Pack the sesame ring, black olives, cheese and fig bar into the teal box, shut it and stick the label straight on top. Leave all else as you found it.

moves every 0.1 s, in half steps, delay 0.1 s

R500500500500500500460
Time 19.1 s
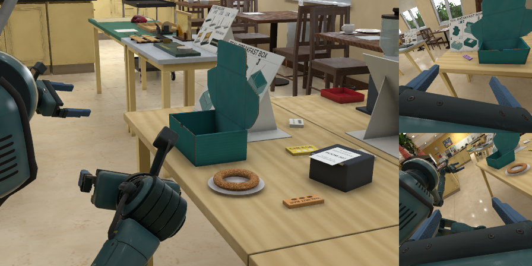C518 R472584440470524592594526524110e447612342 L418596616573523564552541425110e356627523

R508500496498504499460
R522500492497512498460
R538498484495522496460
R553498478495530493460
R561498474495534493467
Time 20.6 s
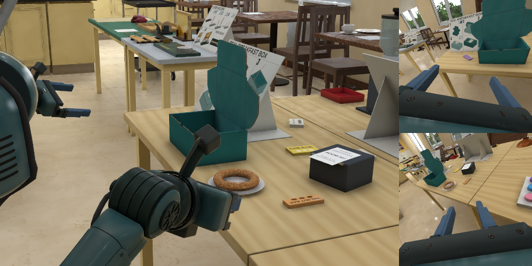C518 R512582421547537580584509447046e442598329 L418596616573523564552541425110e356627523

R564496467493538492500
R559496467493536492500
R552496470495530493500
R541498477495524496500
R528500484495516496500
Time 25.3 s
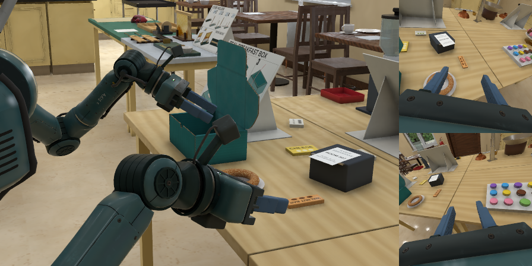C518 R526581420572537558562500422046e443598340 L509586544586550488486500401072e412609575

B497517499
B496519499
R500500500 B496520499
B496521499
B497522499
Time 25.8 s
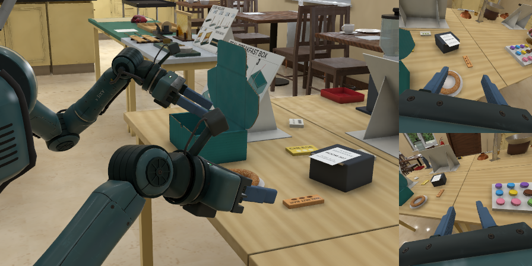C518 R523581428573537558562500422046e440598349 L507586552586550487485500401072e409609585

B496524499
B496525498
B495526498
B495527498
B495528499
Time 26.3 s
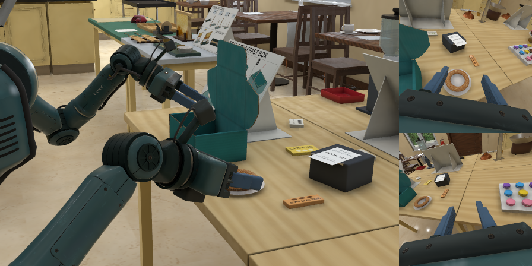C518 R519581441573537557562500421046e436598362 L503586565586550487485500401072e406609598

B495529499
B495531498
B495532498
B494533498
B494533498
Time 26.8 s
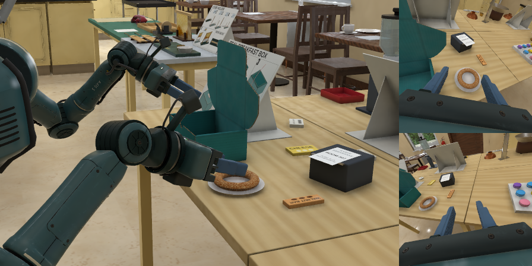C518 R515581455573537557561500421046e430598377 L500586579586550486484500401072e403609613

B494534498
B494535498
B494536498
B494537498
B493538498
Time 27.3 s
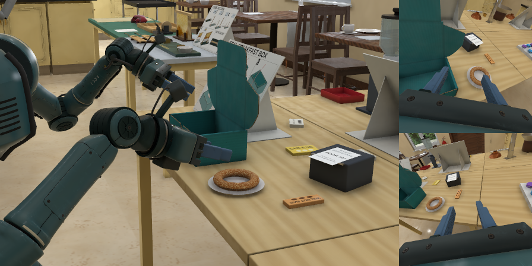C518 R509581472574537556561500421046e425598395 L496586596585550486484500401072e398609631

B493538498
B493539498
B493539498
B493540497
B493541497
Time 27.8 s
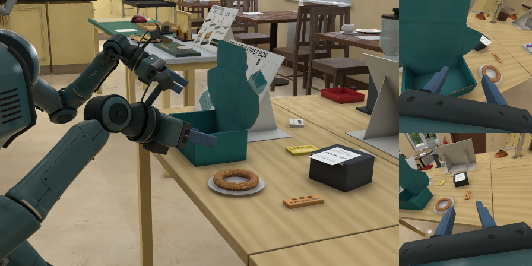C518 R504581490574538556560500420046e418598415 L491586615585550485483500401072e394609651

B493542497
B493542498
B493541498
B493542498
B493542497
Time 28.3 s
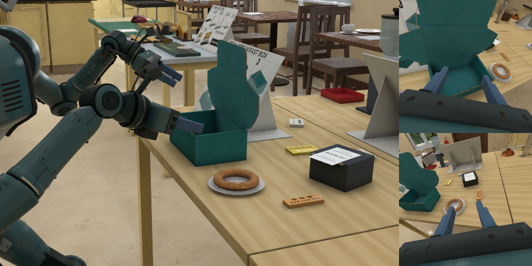C518 R498581511575537555559500419046e411598436 L486586635585550484482500402072e389609672

B492543497
B492543498
B493543498
B493543498
B493543497
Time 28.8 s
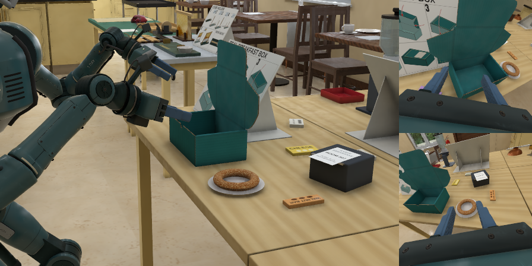C518 R492581532575537554559500419046e405598457 L481586656585550483481500402072e385609694

B492543497
B492543497
B492543498
B493543498
B493543498
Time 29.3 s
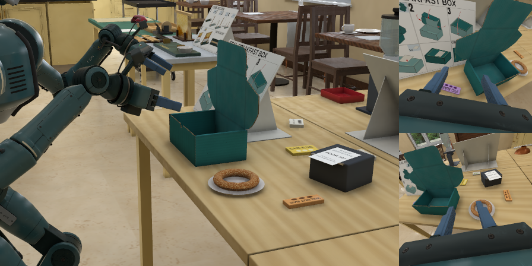C518 R486581552576537554558500418046e398598479 L476586677585550483480500402072e380609716

B493542497
B493541497
B493541498
B493541498
B493541498
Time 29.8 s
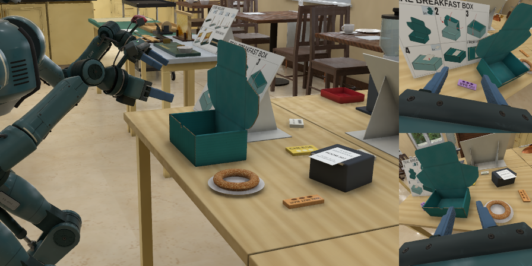C518 R481581573576537553557500418046e392598500 L472586697585550482479500402072e377609738

B493540497
B493539498
B493538498
B493538498
B494537498
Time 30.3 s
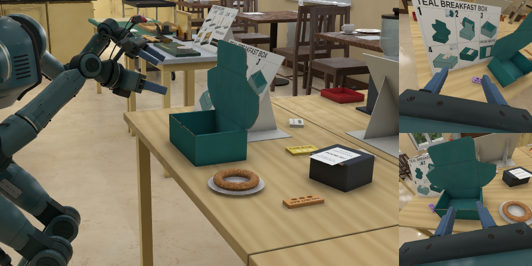C518 R475581594577537552556500417046e387598520 L468586719585550481478500402072e373609758

B494536498
B494536498
B494535498
B494534498
B494533498
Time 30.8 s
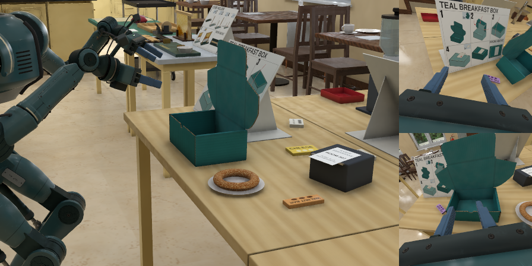C518 R471581610577537552556500417046e382598538 L465586735584550481478500403072e370609776

B494532498
B495531498
B495530498
B495529498
B495528498
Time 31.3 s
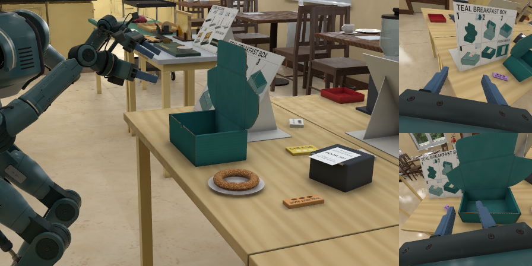C518 R468581625577538551555500417046e378598554 L462586750584550480477500403072e367609792

B495526499
B496525499
B496524499
B496523498
B496522499
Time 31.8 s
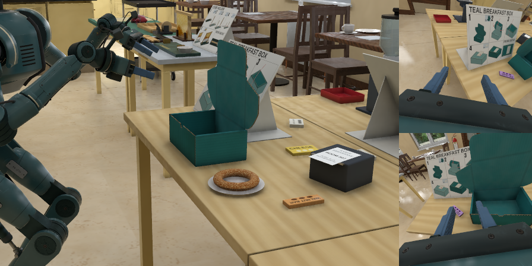C518 R464581639578538551555500416046e374598567 L459586764584550479476500403072e365609805

B496520499
B497519499
B497518499
B497517499
B497515499
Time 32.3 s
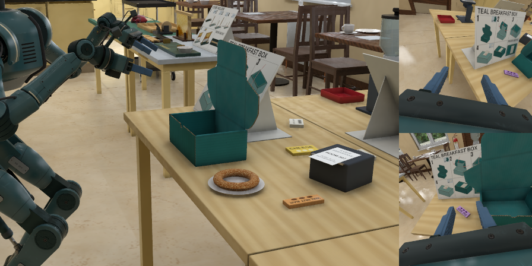C518 R462581649578538550554500416046e372598577 L458586773584550479476500403072e364609814

B498513499
B498512499
B498511499
B498509499
B499507500
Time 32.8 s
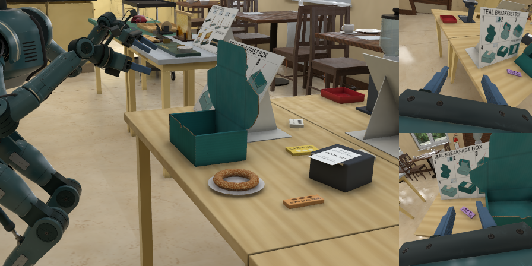C518 R461581654578537550554500416046e370598583 L457586779584550479476500403072e363609820

B499506500
B499505500
B499504500
hold
hold
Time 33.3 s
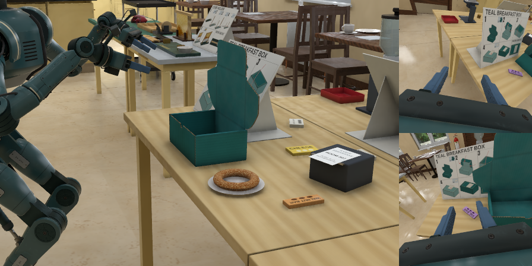C518 R460581656578537550554500416046e370598585 L456586781584550479476500403072e362609823

B501501498
B501503497
B501506495
B501508494
B502509492
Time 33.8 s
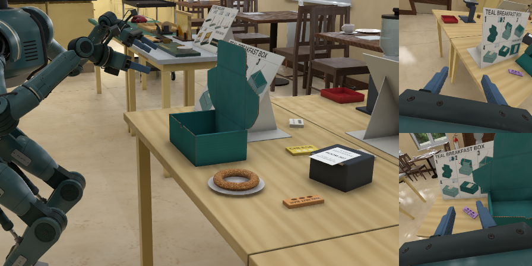C518 R460581657578537549553500415046e369598586 L457586781584550478475500403072e364609824

B502511490
B503513489
B503515487
B503516486
B504518484
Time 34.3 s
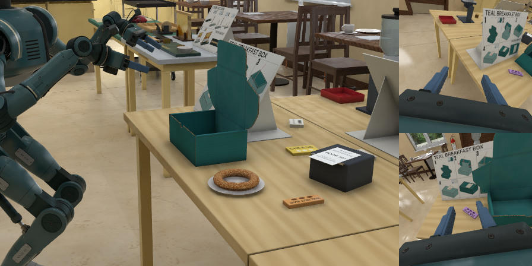C518 R459581658580538546550500413046e365598592 L462586783583550475471500404072e371609830

B504520483
B505521481
B505523479
B505525478
B505526477
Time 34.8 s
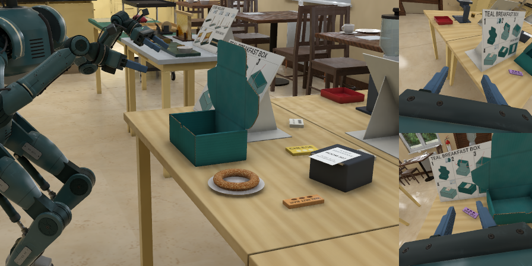C518 R458581660584537540543500410046e359598601 L470586785581550468464500407072e382609838

B506527476
B507529474
B507530473
B507532472
B507533471
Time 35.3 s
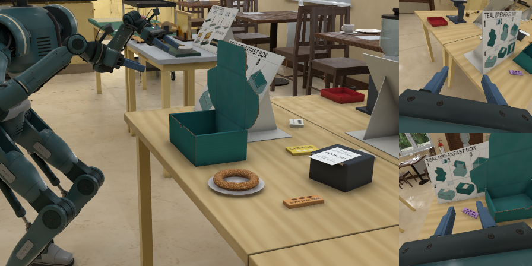C518 R457581663587537533535500406046e353598614 L479586786578550462456500410072e398609847

B507534470
B507535469
B508536468
B508537467
B509538467
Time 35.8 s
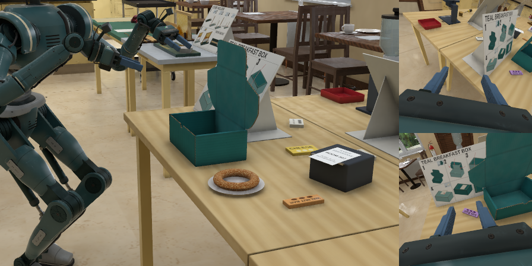C518 R455581668590537522523500403046e346598630 L493586787572550452445500416072e418609857

B509539466
B509539465
B509540464
B509541464
B509541463
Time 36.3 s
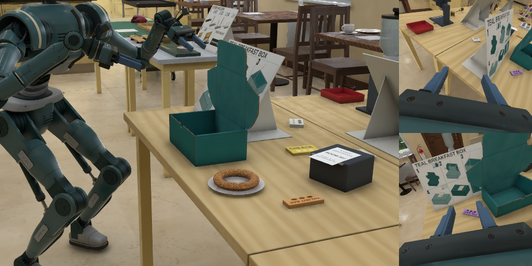C518 R454581672592537511512500401046e341598649 L505586786566550444436500423072e442609865

B509541463
B510542463
B510542463
B510542463
B509542462
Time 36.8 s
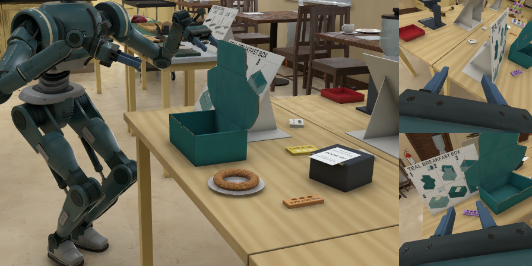C518 R454581677593537499499500400046e339598670 L520586783558550436426500433072e467609870

B509543462
B509542462
B510542463
B510541463
B510542464
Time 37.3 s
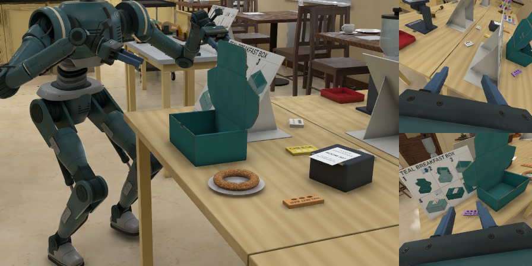C518 R454581682592537486485500401046e339598691 L534586778549550429418500443072e494609871

B509541464
B509541464
B509540464
B509539466
B508538466
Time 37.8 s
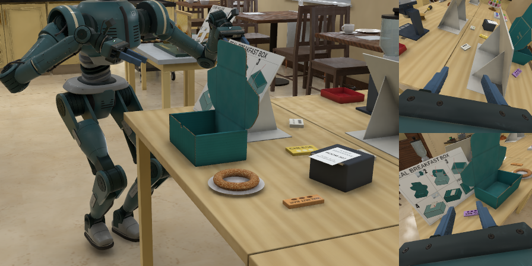C518 R455581687589537474472500404046e343598710 L547586772539550423411500455072e519609870

B508537467
B508536467
B508535469
B508534470
B507533471
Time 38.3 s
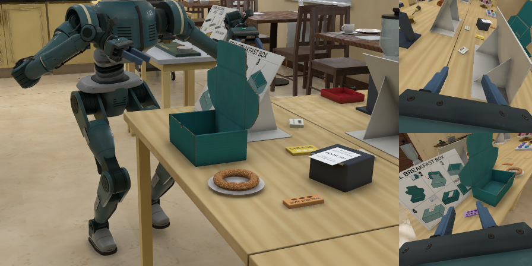C518 R457581691585537464461500408046e347598728 L558586765530550419406500466072e542609865

B507532472
B506531473
B506530474
B506528475
B506526476
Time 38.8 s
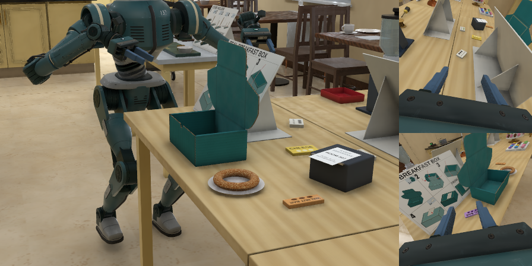C518 R459581695581537455452500412046e353598742 L566586758521550416403500475072e560609859

B506525478
B505524479
B504522481
B504520482
B504518484
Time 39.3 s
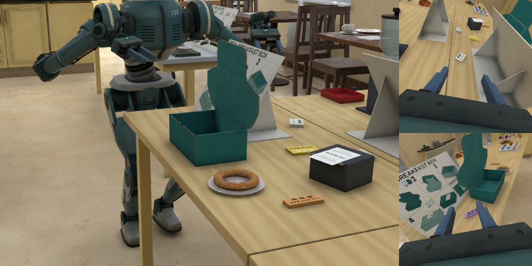C518 R460581698578537449445500416046e358598752 L572586752515550415402500483072e573609854

B504517485
B503515486
B503514488
B502512490
B502510492
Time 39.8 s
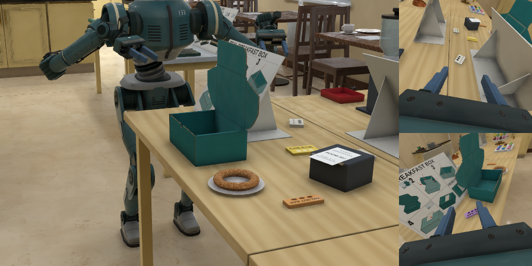C518 R461581699575537445441500419046e362598758 L576586748511550414401500488072e582609850

B501507493
B501505495
B501504496
hold
hold
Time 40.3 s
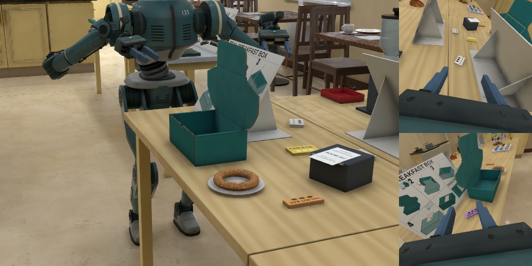C518 R462581700574538444439500420046e363598760 L577586746509550414401500490072e584609848

hold
L503514480503502500500
L509532459503506500500
L513550439504508501500
L514558427504510501500
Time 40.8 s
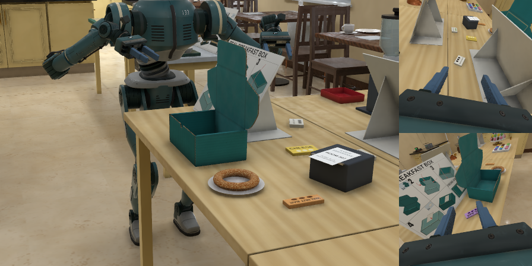C518 R461581699574538444439500420046e363598760 L579590740507551414400500492072e583610844

L516564418506510499500
L519566415506512499500
L517566414507512501500
L516566416507510501500
L517566417506510499500
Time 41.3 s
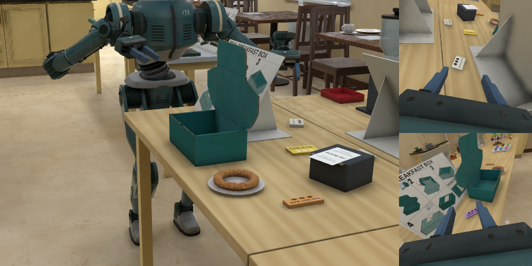C518 R461581700574538444439500420046e363598760 L583607719498557418400500502072e579611829

L517566417506512499500e472496429
L516562421506510499500e470492428
L513556429506508499500
L509542446504506498500
L507528465503504500500
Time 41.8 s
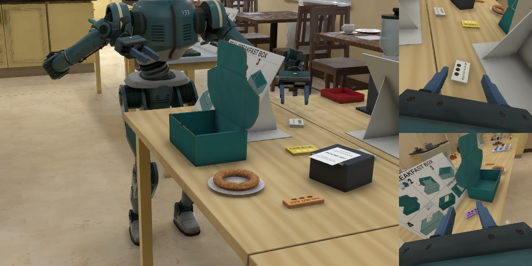C518 R461581699574538444439500420046e363598760 L588624698491562422401500512072e573608812

L504514482500502500500
hold
hold
hold
L499516492
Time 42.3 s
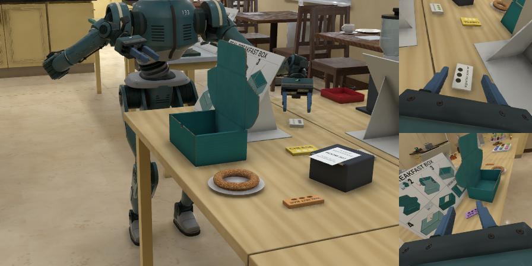C518 R461581700574537444439500420046e363598760 L588626696490562422401500513072e572607809

L499532482
L498538480
L500532484
L499528489
L501524493
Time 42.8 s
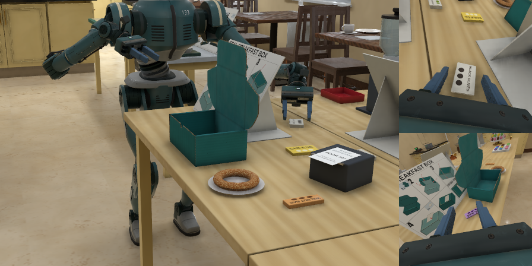C518 R461581700574538444439500420046e363598760 L588634692490562422401500513072e569607806

L500514497
hold
hold
L500500500500498500495
hold
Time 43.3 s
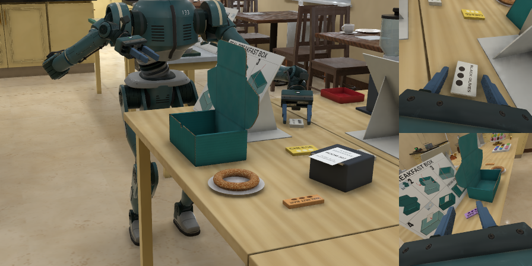C518 R461581700574537444439500420046e363598760 L588636692491561422401500512071e568607805

L500500500500500500500
L500500500500500500495
hold
L500500500500500500495
hold
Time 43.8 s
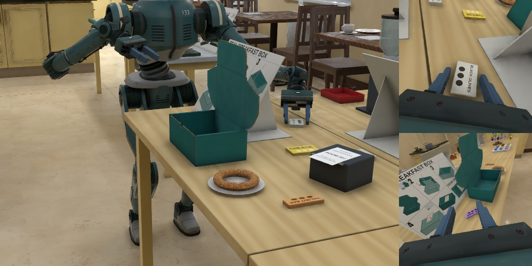C518 R461581700574537444439500420046e363598760 L588636692491561422401500512057e568607806

L500500500500500500495
L500500500
L500500500500500500495
hold
L500500500500500500495
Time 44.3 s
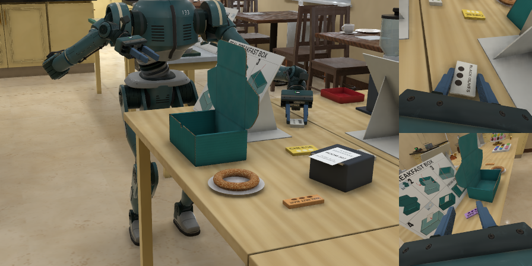C518 R461581700574537444439500420046e363598760 L588636692491561422401500512048e568607806

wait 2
L502496501
L502476504
L500448510
L499426524
L499416543500498500500e528498532
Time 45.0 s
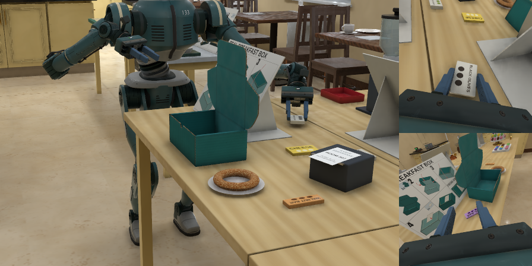C518 R461581699574537444439500420046e363598760 L588629693491561422401500512047e572606808

L493422563499494502500
L486432578497492500500
L483440586497490500500
L482440588497490500500
L482442588497488500500
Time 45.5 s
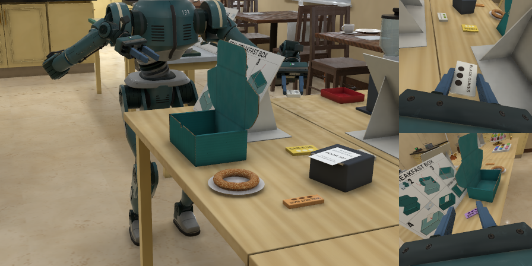C518 R461581700574537444439500420046e363598760 L585610711497560420400501505047e579609825

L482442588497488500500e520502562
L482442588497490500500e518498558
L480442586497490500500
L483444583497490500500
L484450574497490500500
